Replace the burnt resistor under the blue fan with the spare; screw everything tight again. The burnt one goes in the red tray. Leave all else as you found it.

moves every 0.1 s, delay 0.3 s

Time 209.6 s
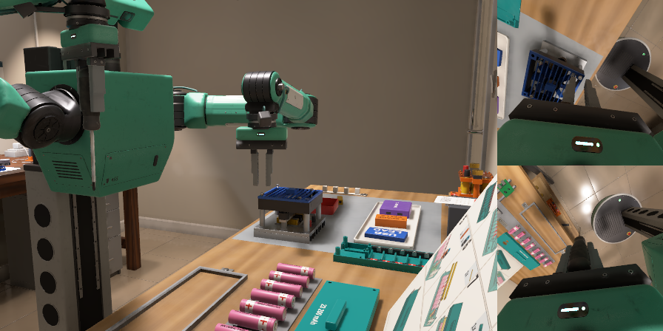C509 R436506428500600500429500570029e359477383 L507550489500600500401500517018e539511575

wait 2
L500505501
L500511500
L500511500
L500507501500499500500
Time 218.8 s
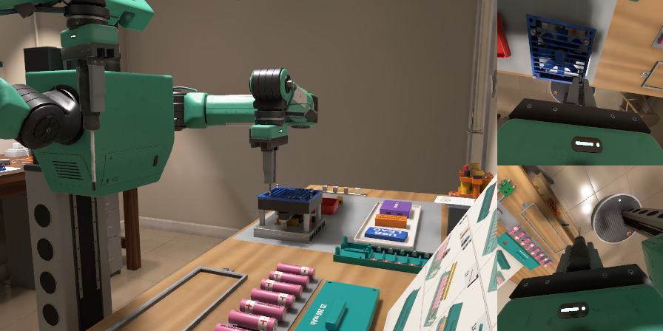C509 R436506428500600500429500570029e359477383 L512549488500600500458500409007e539510575

L500511501e500502501
L499506501e500501501
hold
hold
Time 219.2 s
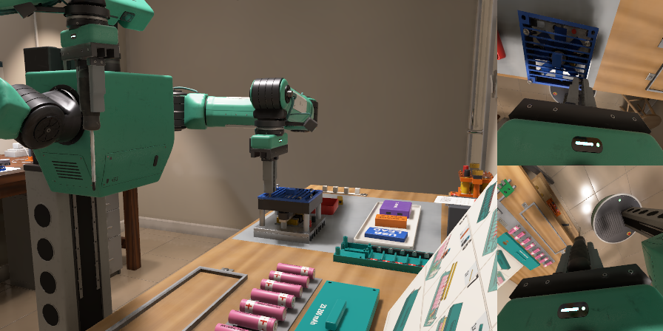C509 R436506428500600500429500570029e359477383 L512555488500600500458500409007e539513576

hold
L500500501500500500511
hold
hold
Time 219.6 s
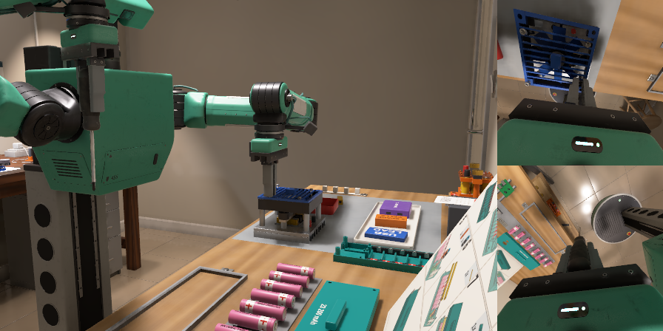C509 R436506428500600500429500570029e359477383 L511556488500600500458500409007e539513576

hold
L500498502500501500500
L501490505500506500500
L502483510499512500500
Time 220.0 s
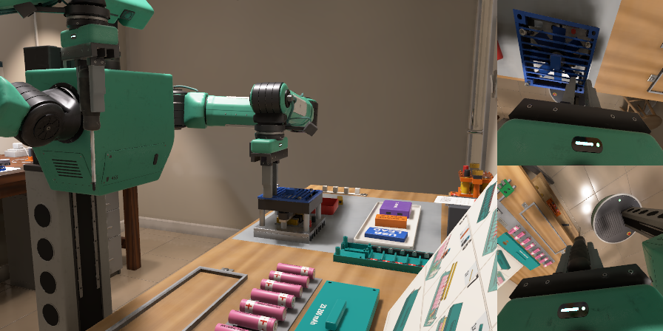C509 R436506428500600500429500570029e359477383 L511556488500600500458500409018e539513576

L503485518499524500500
L505491525500535500500
L507495531500545499500
L508498534500550499500
